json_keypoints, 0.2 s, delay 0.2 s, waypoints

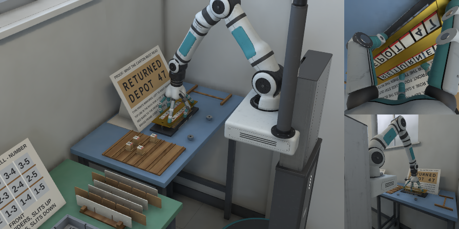R 538 -70 52, 7 2 -100, 100 -4 7, 104, tips 0 -59 147, 108 -36 133, 34 49 147, -35 49 147, -113 -38 128. Base. Camera -392 1678 1220, 41 -76 -51, -88 -47 -1
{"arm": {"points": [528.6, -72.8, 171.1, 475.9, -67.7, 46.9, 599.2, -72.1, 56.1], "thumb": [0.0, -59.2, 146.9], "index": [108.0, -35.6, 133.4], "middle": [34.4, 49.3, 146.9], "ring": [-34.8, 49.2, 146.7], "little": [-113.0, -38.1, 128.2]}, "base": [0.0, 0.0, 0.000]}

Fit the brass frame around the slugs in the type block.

{"arm": {"points": [528.6, -72.5, 166.6, 483.1, -67.8, 43.0, 592.0, -71.6, 51.0], "thumb": [0.0, -35.2, 142.6], "index": [101.9, -32.7, 138.8], "middle": [33.4, 27.3, 143.9], "ring": [-33.8, 27.1, 143.7], "little": [-108.1, -34.9, 132.8]}, "base": [-0.1, -0.3, 0.000]}
